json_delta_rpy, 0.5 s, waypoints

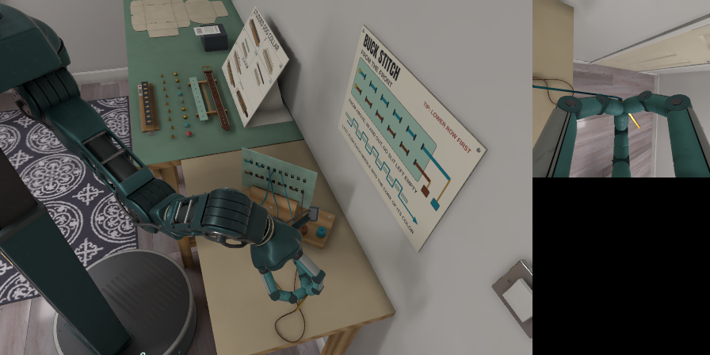R 108 -664 251, -1 -71 -71, -84 -38 40, 0, tips 0 -5 138, 10 6 137, -6 3 138. Base. Camera -194 -753 889, 56 37 -74, 59 -81 4

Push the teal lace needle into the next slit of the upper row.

{"arm": {"position": {"x": -78.3, "y": -27.3, "z": 124.1}, "rotation": {"roll": -17.6, "pitch": 9.2, "yaw": 0.9}, "grip": 0.04, "thumb": {"thumb_x": 0.0, "thumb_y": 15.2, "thumb_z": -12.6}, "index": {"index_x": -18.4, "index_y": -10.7, "index_z": -16.6}, "middle": {"middle_x": 18.6, "middle_y": -10.8, "middle_z": -17.0}}, "base": {"forward": -0.1, "left": 0.0, "turn_left": 0.0}}
